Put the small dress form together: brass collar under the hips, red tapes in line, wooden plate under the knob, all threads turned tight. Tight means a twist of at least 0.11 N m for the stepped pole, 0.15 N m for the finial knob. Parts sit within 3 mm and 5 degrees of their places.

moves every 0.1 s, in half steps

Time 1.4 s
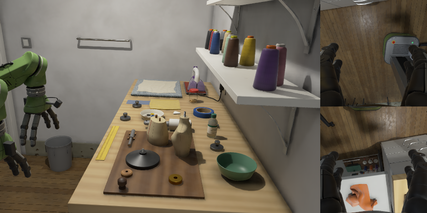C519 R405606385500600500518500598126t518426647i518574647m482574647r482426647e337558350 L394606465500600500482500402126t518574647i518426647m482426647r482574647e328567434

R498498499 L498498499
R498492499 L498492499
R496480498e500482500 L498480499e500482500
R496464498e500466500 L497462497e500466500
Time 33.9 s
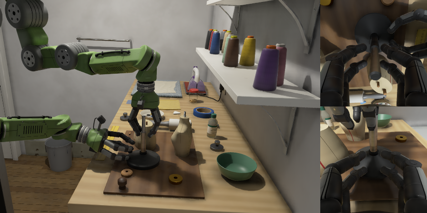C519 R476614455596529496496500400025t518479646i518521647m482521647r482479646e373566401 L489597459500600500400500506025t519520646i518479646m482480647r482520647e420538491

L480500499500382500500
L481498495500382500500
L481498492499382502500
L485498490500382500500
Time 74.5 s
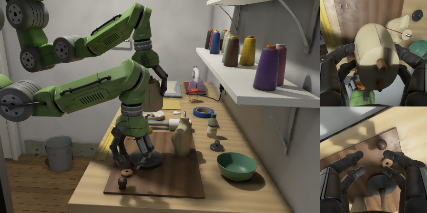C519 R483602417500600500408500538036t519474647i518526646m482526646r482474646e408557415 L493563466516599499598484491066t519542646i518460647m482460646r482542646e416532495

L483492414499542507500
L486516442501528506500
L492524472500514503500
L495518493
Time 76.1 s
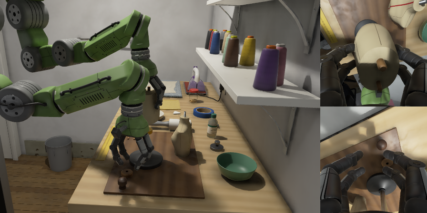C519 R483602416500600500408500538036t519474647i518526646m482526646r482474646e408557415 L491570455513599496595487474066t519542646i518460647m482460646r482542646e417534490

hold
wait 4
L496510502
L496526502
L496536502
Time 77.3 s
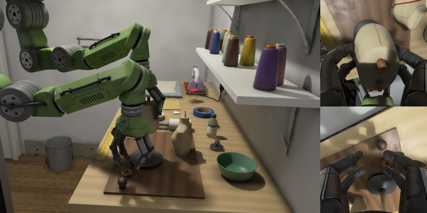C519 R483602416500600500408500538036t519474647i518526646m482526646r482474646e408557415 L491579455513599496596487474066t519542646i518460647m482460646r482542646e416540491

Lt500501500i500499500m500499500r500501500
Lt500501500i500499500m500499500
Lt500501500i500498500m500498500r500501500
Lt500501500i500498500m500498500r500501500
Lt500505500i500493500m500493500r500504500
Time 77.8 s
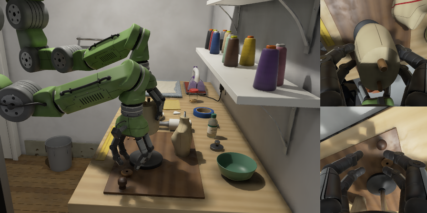C519 R483602416500600500408500538036t519474647i518526646m482526646r482474646e408557415 L490580455513599496595486474073t519546647i518457647m482457646r482545646e416541491

Lt500510500i500490500m500490500r500510500
Lt500508500r500508500
Lt500503500r500504500
hold
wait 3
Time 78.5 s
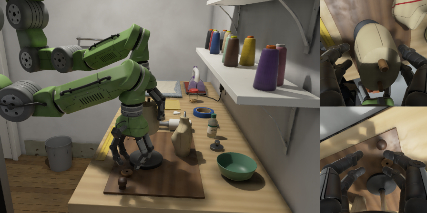C519 R483602416500600500408500538036t519474647i518526646m482526646r482474646e408557415 L490580455513599496595487474090t519554647i518448647m482447646r482553647e416541491

R493508515 L497476503
R485518531e489504507 L497452503
R476528551500500500500 L495432506501502496500
R472534562 L487428513499504492500t499496500i500503500m500503500r500497500
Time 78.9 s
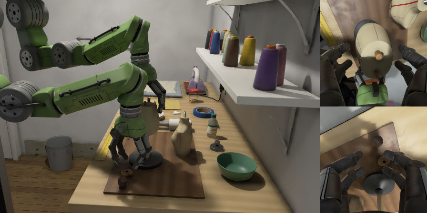C519 R481604421500600500408500539036t519474647i518526646m482526646r482474646e405558417 L490574455513599496595486473090t519554647i518447647m482447646r482553647e416536491

R473534558 L474442525498508483500t499494500i500504500m500505500r500496500
R481522542 L462460536499514476500t500488500i500513500m500513500r500487500
R489510522 L450480542501518477500t500497500i500504500m500504500r500496500
R495502509 L443494544504518483500i500504500m500503500r500496500
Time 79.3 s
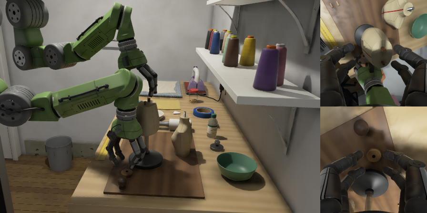C519 R477611431500600500408500539036t519474647i518526646m482526646r482474646e402562418 L484563462528596493589471465072t518544647i518456647m482456646r482544647e405540496

L442512543506518489500t500502500
L441526540508520494500t500499500i500504500m500503500r500496500
L443540538508520499500t500497500i500503500
L441550540509520505500t500495500i500505500m500505500r500495500
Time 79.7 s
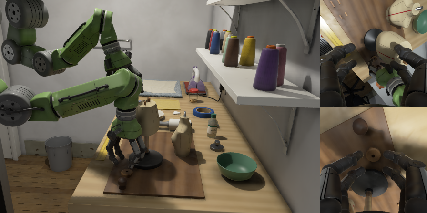C519 R477611431500600500408500539036t519474647i518526646m482526646r482474646e402562418 L473566469534594493582467453072t518546647i518458647m482457646r482543647e392548503

L440558539511520509500t500495500m500504500r500496500
L440562539513520513500t500495500i500505500m500505500r500495500
L440564539511520515500t500495500i500504500m500505500r500495500
L440566539510520516500t500495500i500505500m500505500r500495500
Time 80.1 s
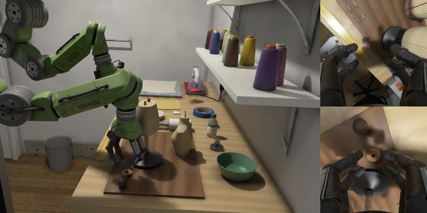C519 R477611431500600500408500539036t519474647i518526646m482526646r482474646e402562418 L461578478527596496576476440061t518540647i518462647m482462646r482538647e381554509

L438566537510520519500t500495500i500505500m500505500r500495500
L440566536509520520500t500495500i500505500m500505500r500495500
L440564536508520522500t500495500i500505500m500505500r500495500
L440562536505518522500t500495500i500505500m500505500r500495500
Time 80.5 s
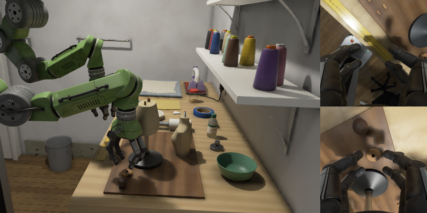C519 R477611431500600500408500539036t519474647i518526646m482526646r482474646e402562418 L447594486512599499567491426048t518533647i518469647m482468647r482531647e371557513

L446550531503516521500t500496499i500505499m500505499r500495499
L460538524502512517500t500489497i500516496m500515496r500484496
L479520513500508510500t500498500i500501500m500501500r500499500
hold
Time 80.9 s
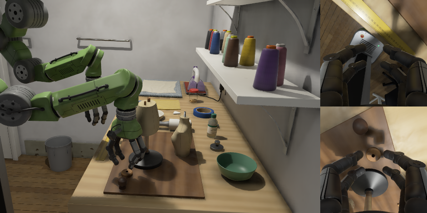C519 R477611431500600500408500539036t519474647i518526646m482526646r482474646e402562418 L438602491501600500561499421030t518524645i518479645m482478644r482521645e367558514

Lr500507502
hold
R497498500
hold
L497500497
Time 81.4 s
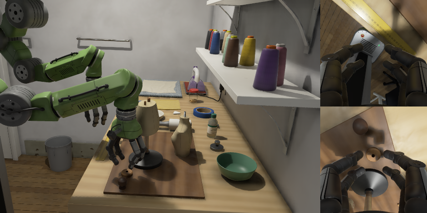C519 R477611431500600500408500539036t519474647i518526646m482526646r482474646e402562418 L438602492500600499560500420038t518527647i518473646m482473646r482527647e367558514

hold
hold
Le510522498
Le510522498
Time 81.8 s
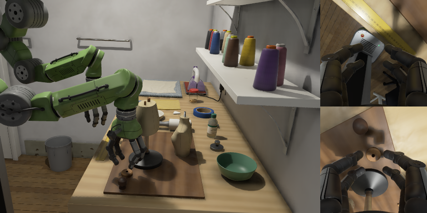C519 R477611431500600500408500539036t519474647i518526646m482526646r482474646e402562418 L438602491500600499560500420039t518527647i518473646m482473646r482527647e367559514

Le510520498
Le508516496
Le508516496
R497510500e498494499
R499528502
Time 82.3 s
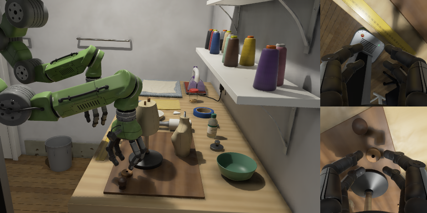C519 R477612431500600500408500539036t519474647i518526646m482526646r482474646e402562418 L438602491500600499560500420039t518527647i518473646m482473646r482527647e367559514

R500542500
R500546500
R498536499
R497516500
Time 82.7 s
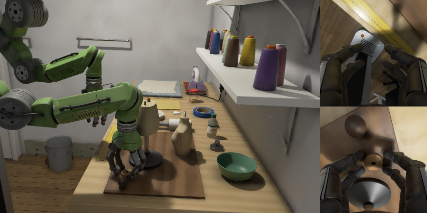C519 R477621432499600500408499539036t519474647i518526646m482526646r482474646e402565418 L438602491500600499560500420039t518527647i518473646m482473646r482527647e367559514

hold
hold
Rt500506500i500495500m500495500r500505500
Rt500512500i500490500m500489500r500511500
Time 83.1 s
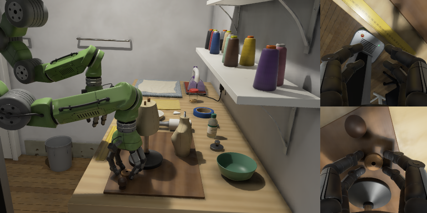C519 R477621432500600500408500539035t519474647i518525646m482525646r482475646e402565418 L438602491500600499560500420039t518527647i518473646m482473646r482527647e367559514

Ri500489500m500488500r500511500
Rt500507498i500491498m500491498r500509498
Rt500519491i500474488m500474488r500526488
Rt500530483i500461476m500461475r500539475
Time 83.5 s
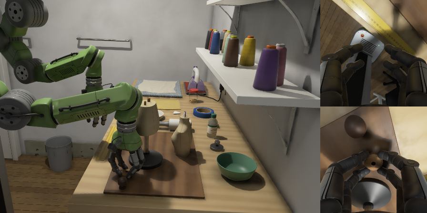C519 R477621431500600500408500539013t519486645i518515645m482514645r482485645e401565418 L438602491500600499560500420039t518527647i518473646m482473646r482527647e367559514

Ri500462476r500539475
Rt499526486i500463477r500538476
Rt497519489i500465479m500465478r500537478
Rt497515491i500467481m500467480r500535480
Rt497514492i500469482m500469482r500533481
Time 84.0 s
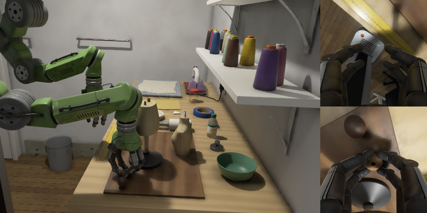C519 R477621432500600500408500539004t522493642i518514645m482514645r482485645e401565418 L438602491500600499560500420039t518527647i518473646m482473646r482527647e367559514

R501490498t497513493i500471484m500471483r500531483
R505470497500502500500t497512493m500472484
R524454486509506502500i500472485r500530484
R553448471520510504500t497512494i500473486m500473485r500529485
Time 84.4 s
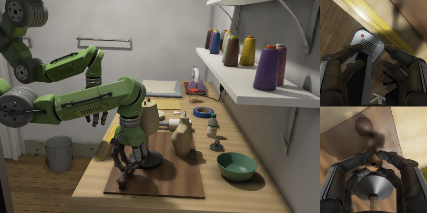C519 R481614430499600505409497541005t522493643i518514645m482514645r482485645e404563418 L438602491500600499560499420039t518527647i518473646m482473646r482527647e367559514

R579444464526516506500
R598436466528522507500
R604430484522526508500t497511494i500474486m500474486r500528485
R599424512514530509500
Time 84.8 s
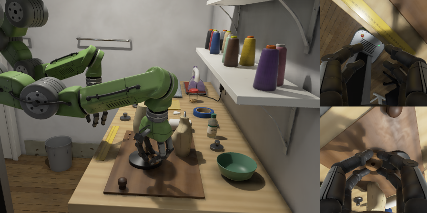C519 R501601425495597522417484554005t522493643i518514645m482513645r482485646e425554414 L438602491500600500560500420039t518527647i518473646m482473646r482527647e367559514

R587422543505532509500i500475487m500475487r500527486
R574422571497534510500
R558426590488534508500
R548428602485534506500
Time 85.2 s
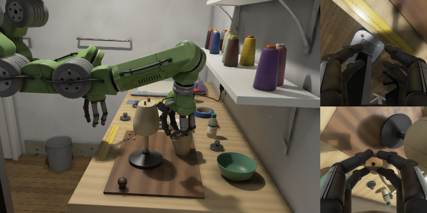C519 R515587437493597521432480570005t522493643i518514645m482514645r482485646e444541419 L438602491500600500560500420039t518527647i518473646m482473646r482527647e367559514

R538436611482536503500
R533442618478536498500
R525454614478534495500
R517468605478530492500t497510495i500476488r500526487
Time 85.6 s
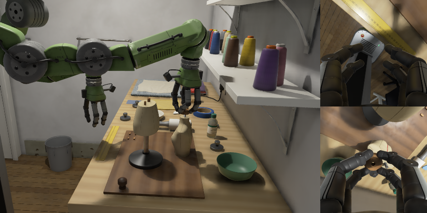C519 R524575463496600506455493589005t522493643i518514645m482514645r482485646e453529435 L438602491500600500560500420039t518527647i518473646m482473646r482527647e367559515

R508488579484522492500
R502510545491512492500
R499520517m500476488
R499512502
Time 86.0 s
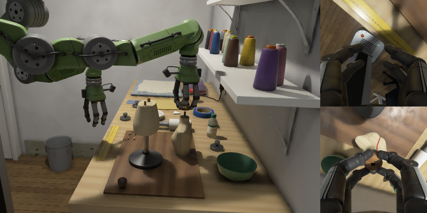C519 R525576473500600500462500593005t522492643i518514645m482514645r482485646e454527444 L438602492500600499560499420039t518527647i518473646m482473646r482527647e367559515

hold
hold
hold
hold
